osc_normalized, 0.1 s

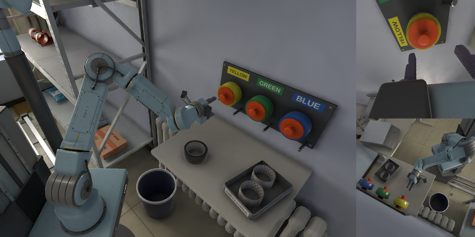R 557 346 223, 72 69 -1, -2 0 -100, 72. Base. Camera 419 -417 746, -1 77 -63, 100 2 1

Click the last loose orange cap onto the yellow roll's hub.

[-0.026, -0.030, -0.003, 0.000, 0.000, 0.000, -1.00, 0.000, 0.000, 0.000]
